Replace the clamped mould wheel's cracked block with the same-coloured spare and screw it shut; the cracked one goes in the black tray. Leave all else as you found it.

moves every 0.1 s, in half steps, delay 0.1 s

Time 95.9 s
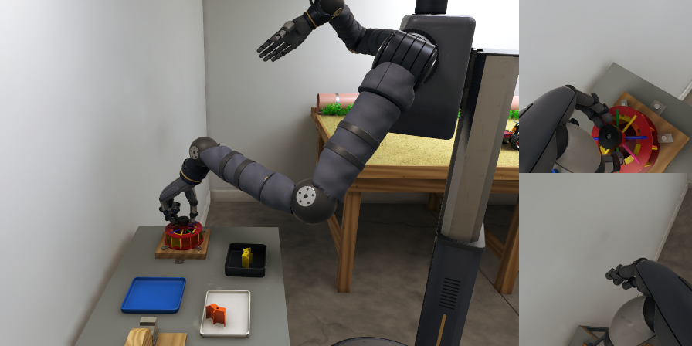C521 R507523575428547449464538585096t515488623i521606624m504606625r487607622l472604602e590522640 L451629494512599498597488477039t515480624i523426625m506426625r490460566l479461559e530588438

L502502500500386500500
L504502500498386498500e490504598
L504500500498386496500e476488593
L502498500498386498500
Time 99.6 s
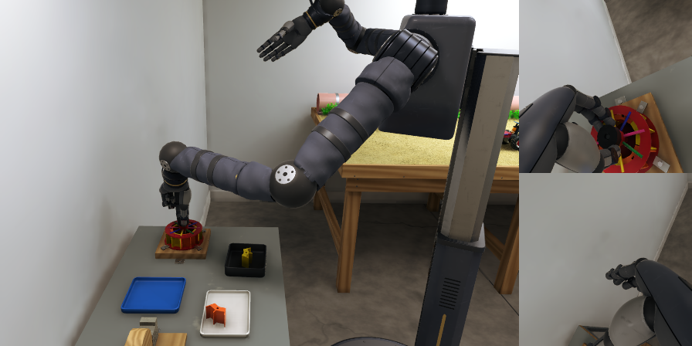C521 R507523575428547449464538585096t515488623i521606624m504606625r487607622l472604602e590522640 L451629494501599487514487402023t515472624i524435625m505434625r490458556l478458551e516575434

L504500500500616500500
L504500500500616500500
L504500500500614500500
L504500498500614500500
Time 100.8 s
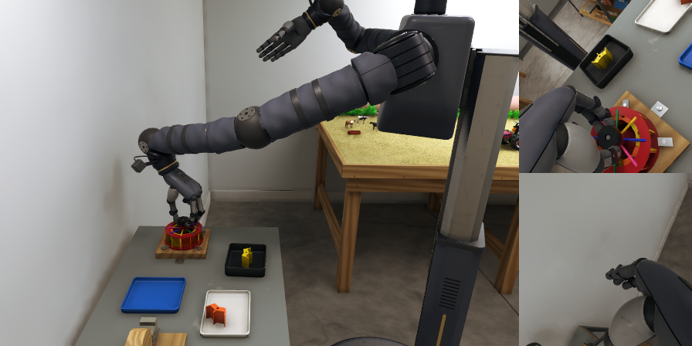C521 R507523575428547449464538585096t515488623i521606624m504606625r487607622l472604602e590522640 L451630494489599504404489527023t515473624i524435625m506435624r490458556l478458551e499558469

Lt500495499i500502500m500502500
Lt500501500i500499500m500499500
Lt500502500i500498500m500498500
L502500500t500503500i500496500m500496500
Lt500503500i500495500m500495500
Lt500504500i500494500m500495500r500502503l500501501
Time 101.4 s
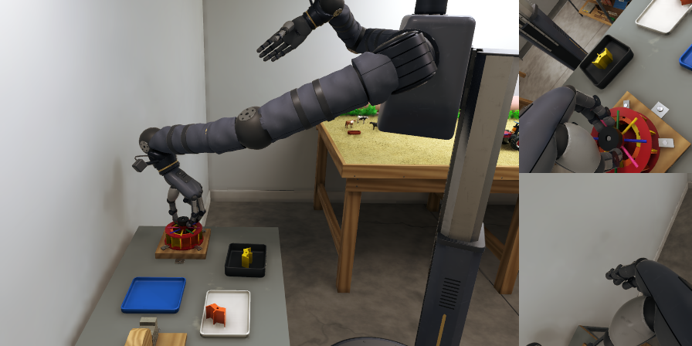C521 R507523575428547449464538585096t515488623i521606624m504606625r487607622l472604602e590522640 L452629494489599503404488527030t515477624i524432625m506432625r490458556l478458551e499558468

Li500495500m501496500r500502506l501502505
Lr500501505l500502504
Lr500500503l501502506
L500500500500490500500r500500502
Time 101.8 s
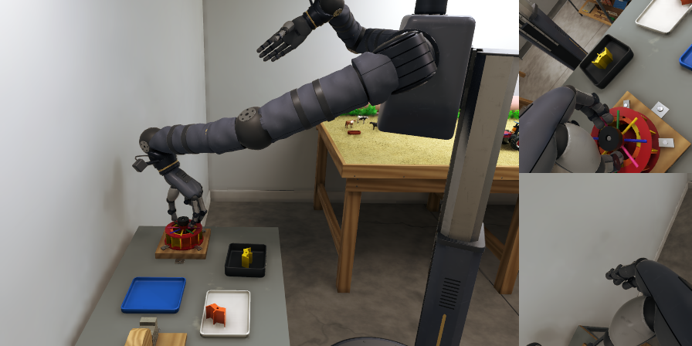C521 R507523575428547449464538585096t515488623i521606624m504606625r487607622l472604602e590522640 L452629494489599503404488527039t515480624i524427625m506427625r490459561l478460555e499558468

L500500500500448500500r500500502l501501504
L500500502500408500500r500500502
L500502502500390500500r500500502
L500500502502386500500r500500502
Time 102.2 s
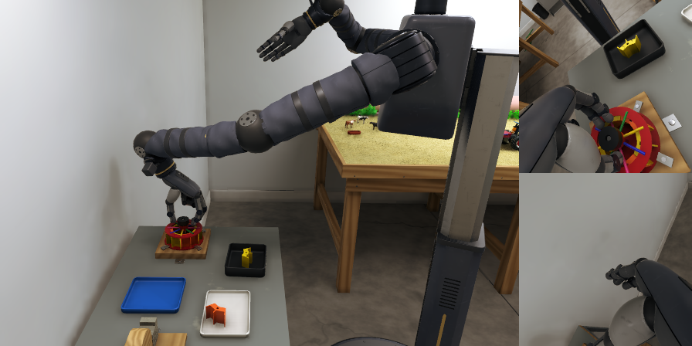C521 R507523575428547449464538585096t515488623i521606624m504606625r487607622l472604602e590522640 L452630495488599497403488481039t515481624i524427625m506427625r490459564l479461559e500559465

L500500500502386500500r500500502e532542409
L498498500500386500500
L498498502500386500500
L498500502500386502500
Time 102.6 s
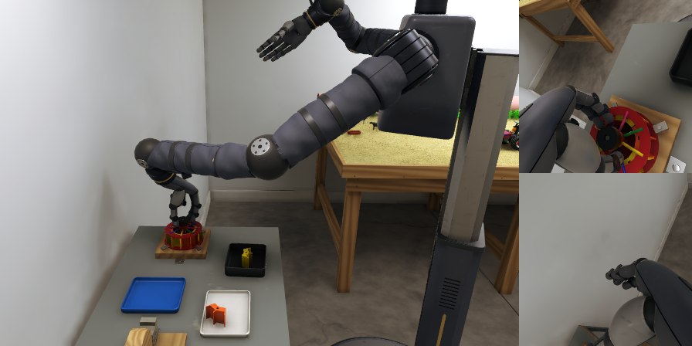C521 R507523575428547449464538585096t515488623i521606624m504606625r487607622l472604602e590522640 L451630494495599489451488414039t515481624i524427625m506427625r490460566l479461559e506568448

L498500500500386502500
L498498500502388502500
L498498502502390500500e553536465
L498500500502390500500e554546493
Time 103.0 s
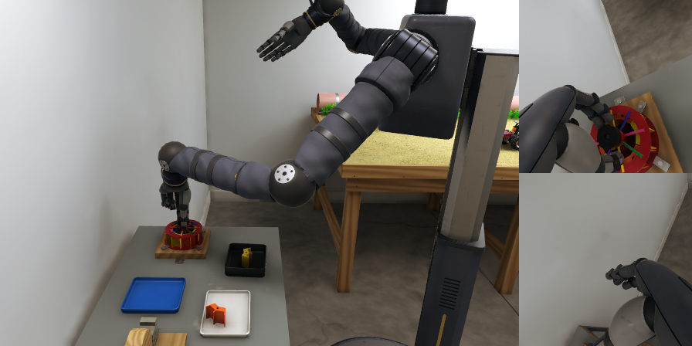C521 R507523575428547449464538585096t515488623i521606624m504606625r487607622l472604602e590522640 L451629494504599488532487406039t515481624i524427625m506427625r490459566l479461559e518576433

L500502500500390500500
L500500500500388500500
L498500500498386500500e535544553
L500500498498386500500
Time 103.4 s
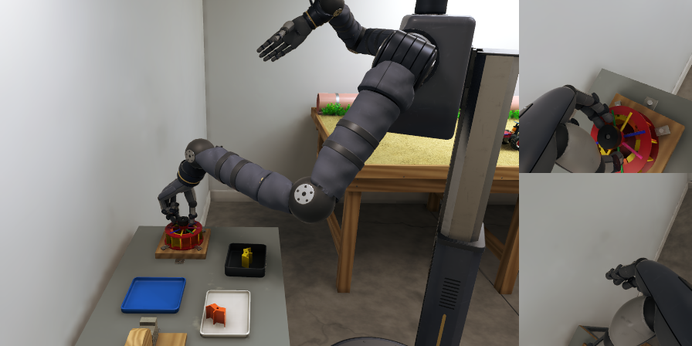C521 R507523575428547449464538585096t515488623i521606624m504606625r487607622l472604602e590522640 L451629494512599496591488461039t515481624i524427625m506427625r490459566l479461559e528585434

L502500498498386500500
L500500498498386498500
L500500500498384498500
L504502502498386498500e480494592
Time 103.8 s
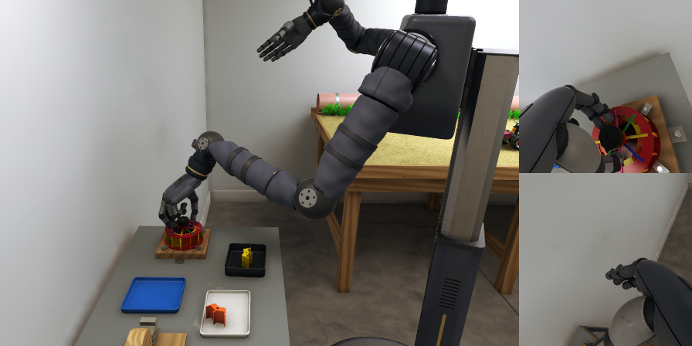C521 R507523575428547449464538585096t515488623i521606624m504606625r487607622l472604602e590522640 L451629494511599507589487543039t515481624i524427625m506427625r490459566l479461559e532592451

L504502502498386498500
L504500500498386498500
L504498502498386498500
L504498502498394498500e460452573
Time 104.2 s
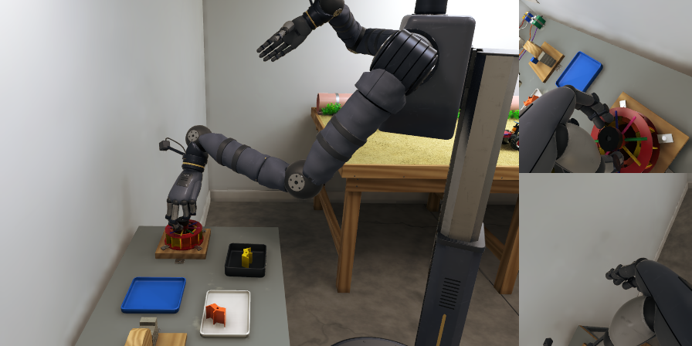C521 R507523575428547449464538585096t515488623i521606624m504606625r487607622l472604602e590522640 L451630494503599513525487596039t515481624i524427625m506427625r490459566l479461559e528589471

L504498504498434498500
hold
hold
hold
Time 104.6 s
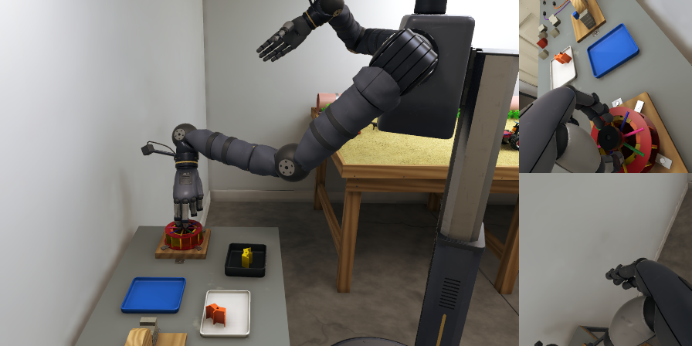C521 R507523575428547449464538585096t515488623i521606624m504606625r487607622l472604602e590522640 L451630494498599512486488598039t515481624i524427625m507427625r490459566l479461559e522583481

L502500500t500496500i500504500m500503500
Lt500490500m500504500
Lt500495500i500504500
Lt500496500i500504500m500504500
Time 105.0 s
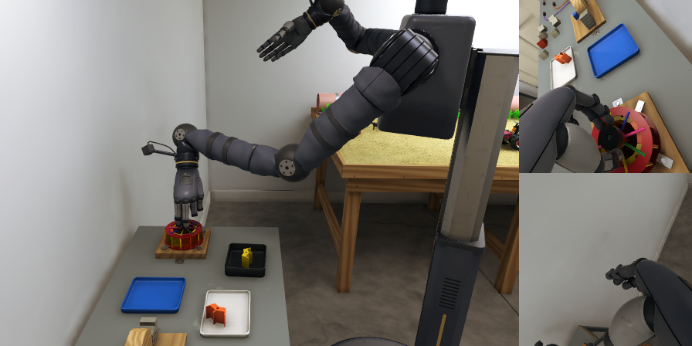C521 R507523575428547449464538585096t515488623i521606624m504606625r487607622l472604602e590522640 L451630494498599512486488598031t515476624i524430625m506430625r490459566l479461559e522583481

Lt500502500i500504500m500504500
Li500504500m500504500
Lt500496499i500501500m500501500
Lt502478494i499508497m499507497r500500498l500499499
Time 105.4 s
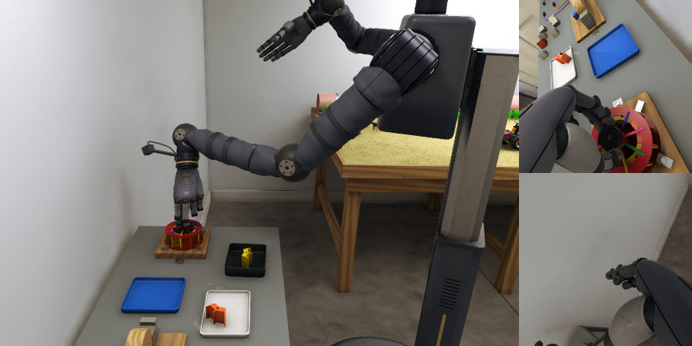C521 R507523575428547449464538585096t515488623i521606624m504606625r487607622l472604602e590522640 L451629494499599512486488598028t515477624i524434625m506434625r490459566l479461559e522583481

Lt504463486i498516495m499514494r500500497l501500497
Lt505458480i497520492m499518491
L500498498500506500500t505460482i497520493m500516493r500500497l501500497
L498498498502546500500t505462483r500500497l501500497
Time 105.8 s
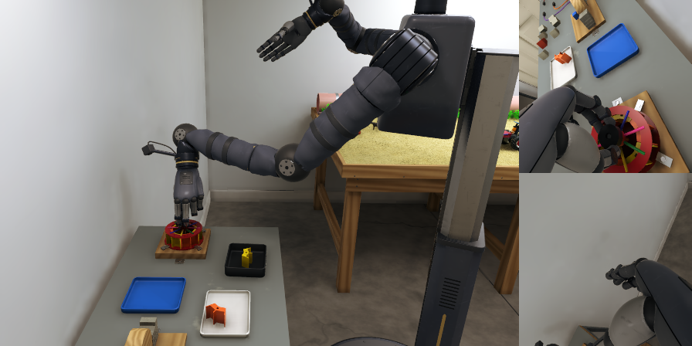C521 R507523576428547449464538585096t515488623i521606624m504606625r487607622l472604602e590522640 L451630494499599512487488598022t515472624i524434625m506436624r490460563l479461557e522583482

L496498496502588500500t504466486i497519494m499514495
L496500498500610502500t504471489i497515496m499511496r500500497l500500498e534540417
L496500500500614502500t503475492i498511497m499509497l500500498
L498500502500614500500t503480494i498509497m500506498r500499497l500499498
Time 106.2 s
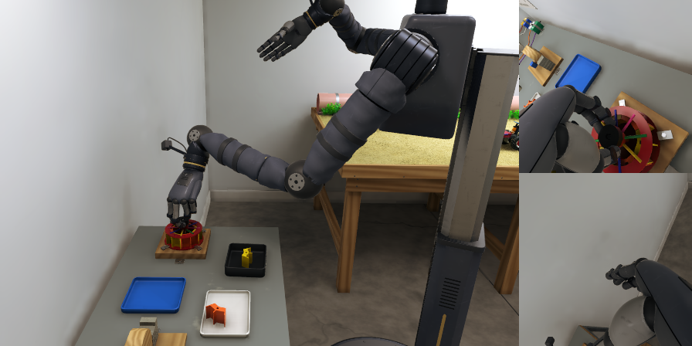C521 R507523575428547449464538585096t515488623i521606624m504606625r487607622l472604602e590522640 L451630494506599510549488587022t515472624i524434625m505436624r490460560l479461554e528589471

L498500502502614500500t502485496i499507498m501504499
L498500504502614500500t501488497i499506498m501503499l500499499e508496398
L500500504502614500500t501489497i499507498r499499499l500499499
L500502504502612500500t501487497i499508498r499499499
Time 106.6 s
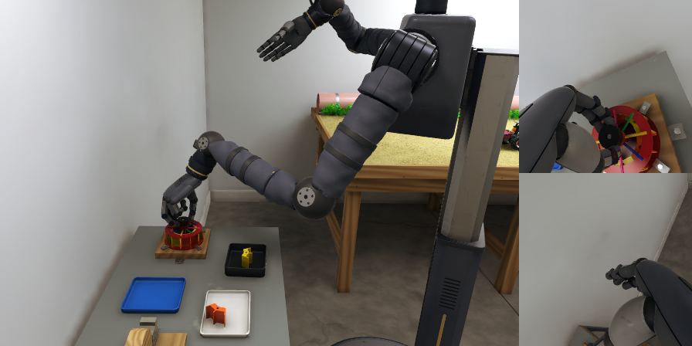C521 R507523575428547449464538585096t515488623i521606624m504606625r487607622l472604602e590522640 L451629494512599502597488520024t515473624i524434625m506435625r490459557l479460552e531591450

L502502506502612500500t501483495i499510497m500507497l500499499
L504500506500612500500t502478494i498512497m500508497r500499499
L504500506500612500500t502478493m500509497l500499500
L504500504502610498500t503478493i498513497r500499499l500499500
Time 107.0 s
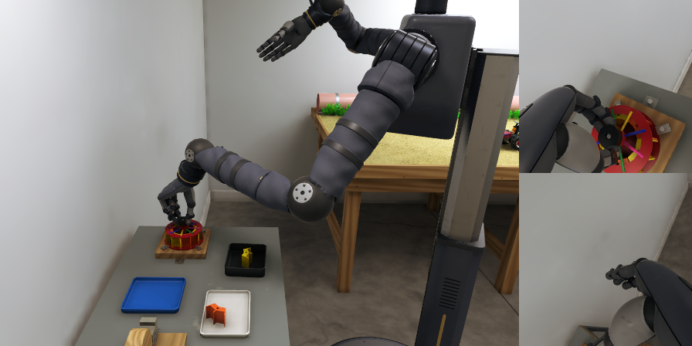C521 R507523575428547449464538585096t515488623i521606624m504606625r487607622l472604602e590522640 L451630494510599492580487441023t514472624i524434625m506435624r490458556l478459551e527584434

L506500504502610498500t503479493i499512496
L506500504502610500500
L508500502500612500500t503481494i499511497m500507497
L508500502500614498500i498510497
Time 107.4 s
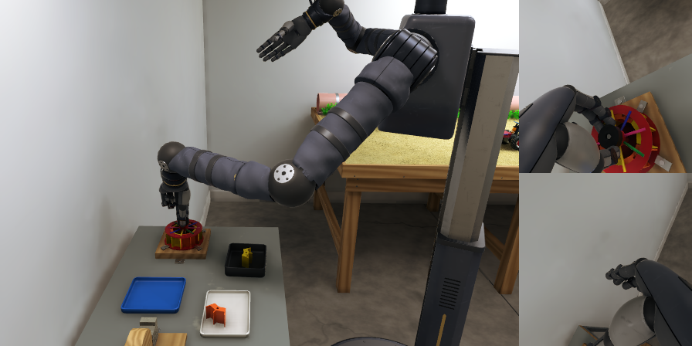C521 R507523575428547449464538585096t515488623i521606624m504606625r487607622l472604602e590522640 L451630494501599488511488401023t514473624i524434625m506436625r490457556l478458551e517576433

L508500500500614498500
L508500500500614500500
L508500498498614500500t503479494
L506500498498614500500t503478493i499511497
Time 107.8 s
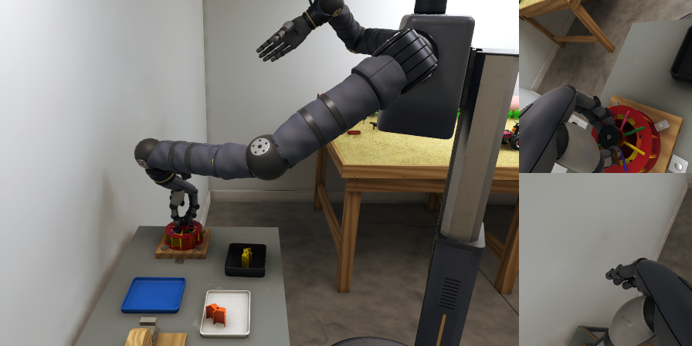C521 R507523575428547449464538585096t515488623i521606624m504606625r487607622l472604602e590522640 L451630495491599492433488426023t515473624i523434625m506436624r490457556l478458551e506567447

L506500496498614500500m500507498
L506498494498602500500
L504498494496586498500t499477493m500505498
L504498492496570500500t497478493
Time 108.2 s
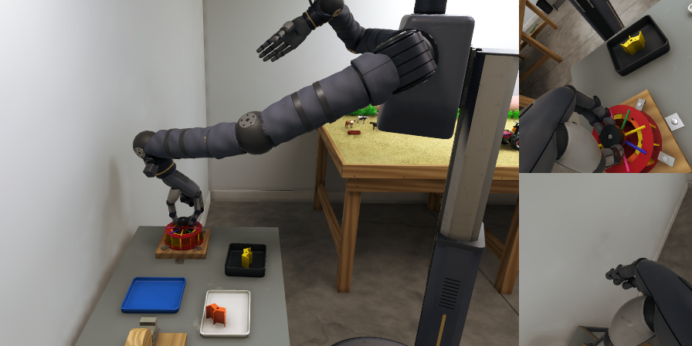C521 R507523576428547449464538585096t515488623i521606624m504606625r487607622l472604602e590522640 L451630495488599501401488495023t520473624i524434625m506438624r490457556l478458551e500559464

L502498492498554500500t495479494m500503499
L502500492498530500500t492481494i499511497m500502499
L502500494498512500500t491482494
Lt490484495i498510497
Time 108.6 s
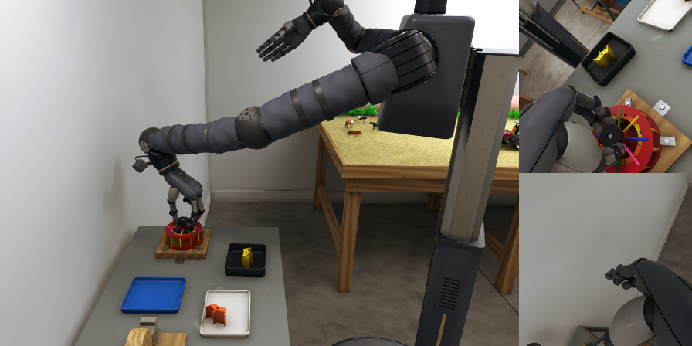C521 R507523575428547449464538585096t515488623i521606624m504606625r487607622l472604602e590522640 L452630495489599504404488526022t522473624i524434625m505438624r490457556l478458551e499558468

Lt489484495m501501499
Lt493488497i499508498
Lt497495499i500503499m501500500
Lt501500500i500499500m500499500
Lt502501500i500496501m499500500
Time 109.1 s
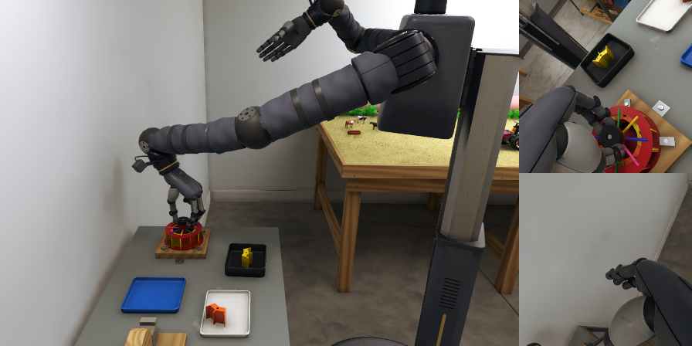C521 R507523575428547449464538585096t515488623i521606624m504606625r487607622l472604602e590522640 L452630494489599504404488526023t520474625i524435625m505435624r490457556l478458551e499558468

L502500500t502502500i500495501m499499500
Lt501503499i500495500m500497500
Lt498510499i500489499m501488500r500501502l500500502
Lt496518500i500482500m501480501r500502506l501502505
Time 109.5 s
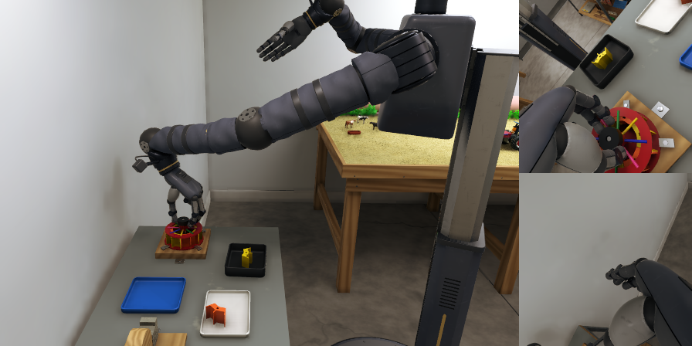C521 R507523575428547449464538585096t515488623i521606624m504606625r487607622l472604602e590522640 L452630494489599504404488527030t521477625i524430626m505434624r490457556l478458551e500558468

Lt495523500i500477500m501474501r500501505l501503505
Lt496520500i500480500m501478500r500501503l501502505
Lm501486500r500502503l500500503
Lr500502503l500500503
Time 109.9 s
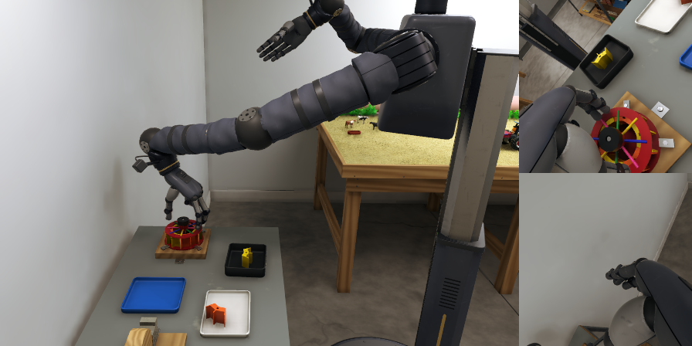C521 R507523575428547449464538585096t515488623i521606624m504606625r487607622l472604602e590522640 L452630494489599504404488527077t517499625i524406626m506408626r490459561l479461556e500558468

Lt499502500i500499500r500501503
hold
Lr500499502
hold
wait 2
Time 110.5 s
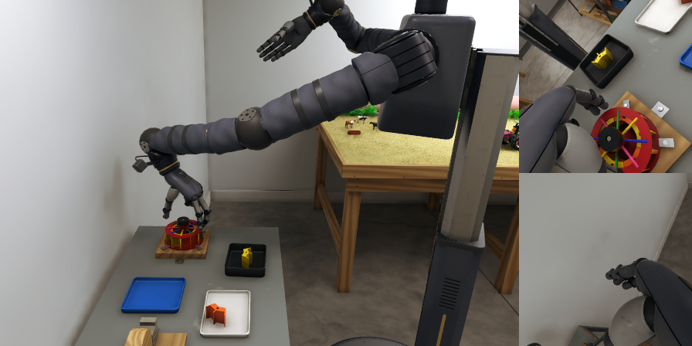C521 R507523575428547449464538585096t515488623i521606624m504606625r487607622l472604602e590522640 L452630494489599504404488527088t515505624i524402625m506402626r490460566l478461559e500558468

L500496500
L500482500
L500466498500496500500
L506450494498476496500
L512444488496452492500e493488460
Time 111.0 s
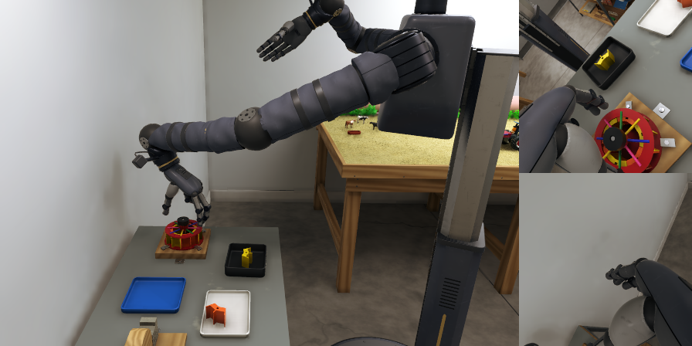C521 R507523575428547449464538585096t515488623i521606624m504606625r487607622l472604602e590522640 L452626494489599504404488526088t515505624i524402625m506402626r490460566l478461559e499558465

L516454482496430488500e495490450
L517470478498416484500
L519478476500410482500
L519478474502408482500
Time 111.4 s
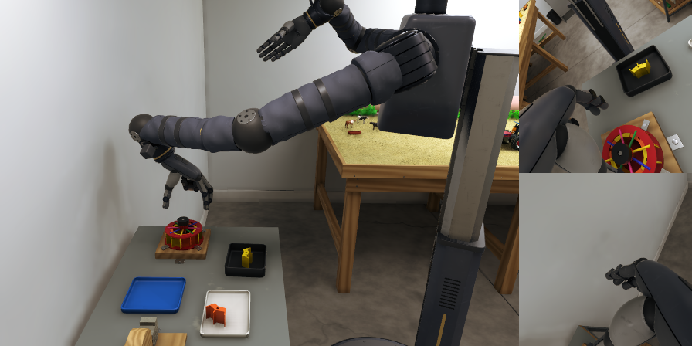C521 R507523575428547449464538585096t515488623i521606624m504606625r487607622l472604602e590522640 L455616491497600497402496478088t515505624i524402625m506402625r490460566l478461559e499557455

L519478472506408482500
L521480472508408484500
L521480472510410486500e565530388
L521480472512410488500e579528388
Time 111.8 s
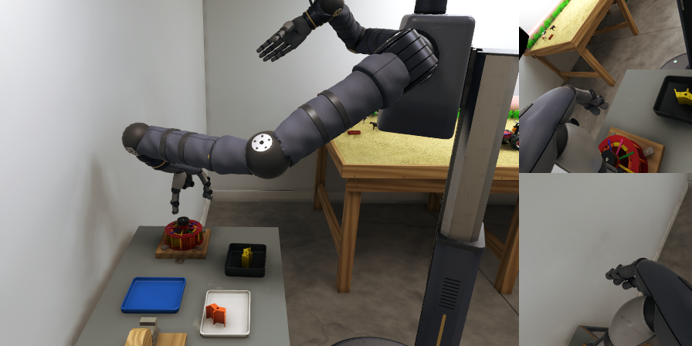C521 R507523575428547449464538585096t515488623i521606624m504606625r487607622l472604602e590522640 L460611485510599503439509421088t515505624i524402625m506402625r490460566l478461559e507564435

L523480469516408490500e596524390
L525480469516408492500e608512392
L525480471516412496500
L525482473516416498500
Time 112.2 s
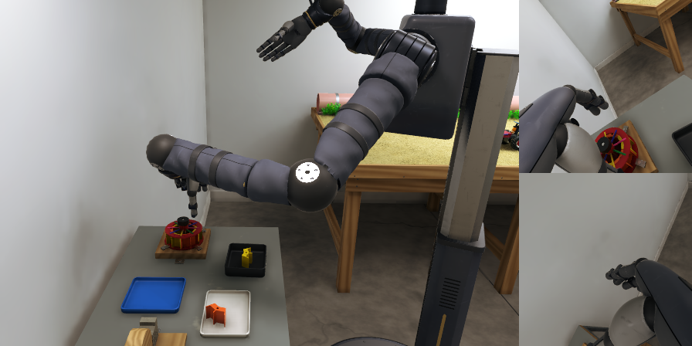C521 R507523575428547449464538585096t515488623i521606624m504606625r487607622l472604602e590522640 L464607479510597520503520402088t515505624i524402625m506402625r490460566l478461559e527568411

L525484475516418500500e613496435
L526484477516418502500e613506455
L526484479514420504500e612522479
L526484483512428506500e608554516
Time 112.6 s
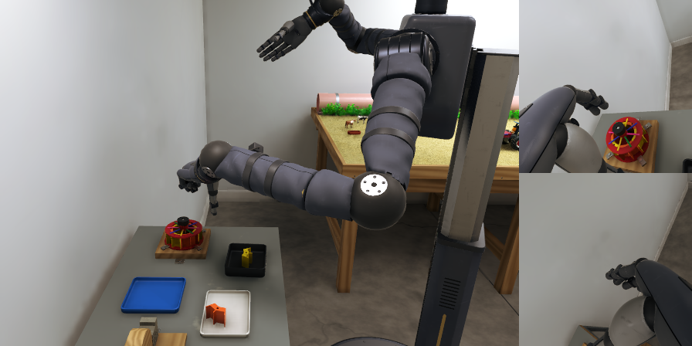C521 R507523575428547449464538585096t515488623i521606624m504606625r487607622l472604602e590522640 L469602474493594533560530426088t515505624i524402625m506402625r490460566l478461559e551567396

L524484485510434508500e607586558
L518488486508444506500e590588578
L512494490506456504500e564568575
L506500496502476502500e531538547
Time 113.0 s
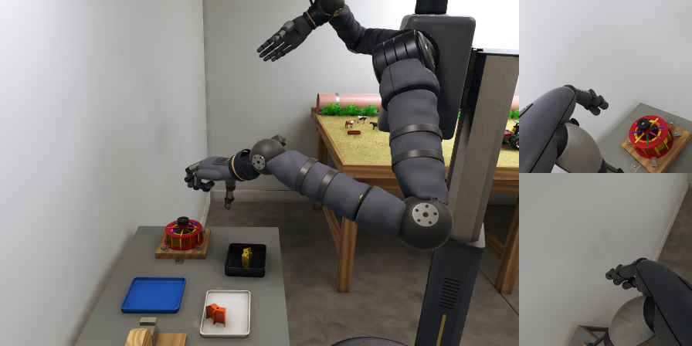C521 R507523575428547449464538585096t515488623i521606624m504606625r487607622l472604602e590522640 L473598470472590532585539465088t515505624i524402625m506402625r490460566l478461559e573582405

L500502500500492500500
hold
hold
hold
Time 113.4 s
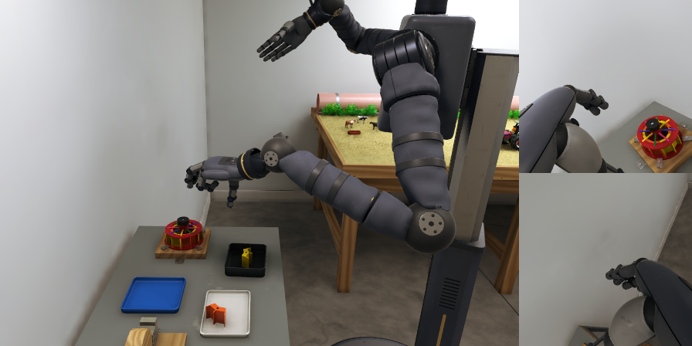C521 R507523575428547449464538585096t515488623i521606624m504606625r487607622l472604602e590522640 L473598470467590529588540475088t515505624i524402625m506402625r490460566l478461559e577587411

hold
L502500502
L502500502
hold
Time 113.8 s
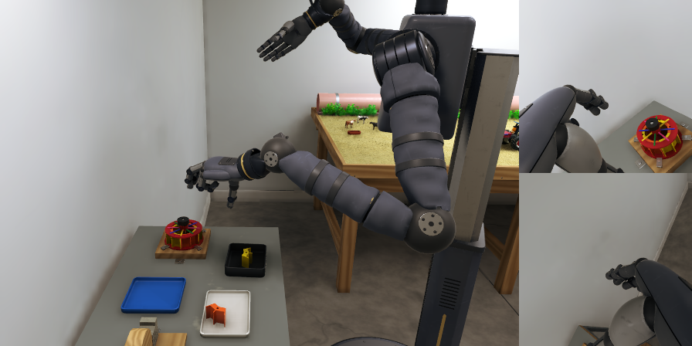C521 R507523575428547449464538585096t515488623i521606624m504606625r487607622l472604602e590522640 L474598470467590529588540475088t515505624i524402625m506402625r490460566l478461559e577587411

hold
hold
hold
hold
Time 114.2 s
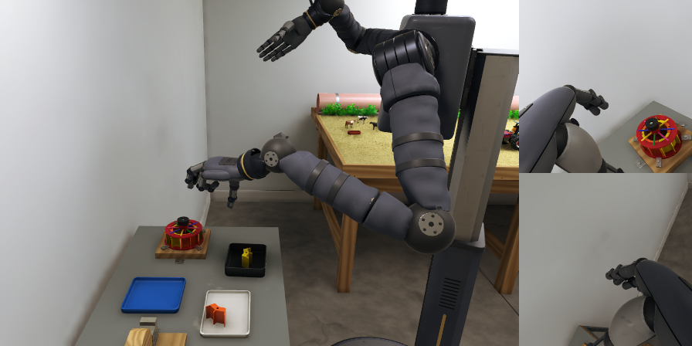C521 R507523575428547449464538585096t515488623i521606624m504606625r487607622l472604602e590522640 L474598470468590529588540475088t515505624i524402625m506402625r490460566l478461559e577587411

hold
hold
hold
hold
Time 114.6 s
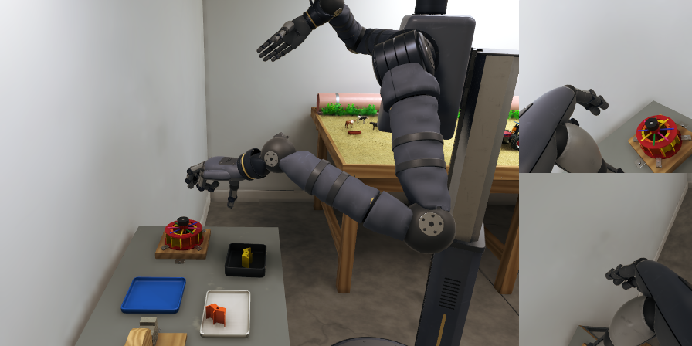C521 R507523575428547449464538585096t515488623i521606624m504606625r487607622l472604602e590522640 L474598470468590529588540475088t515505624i524402625m506402625r490460566l478461559e577587411

done
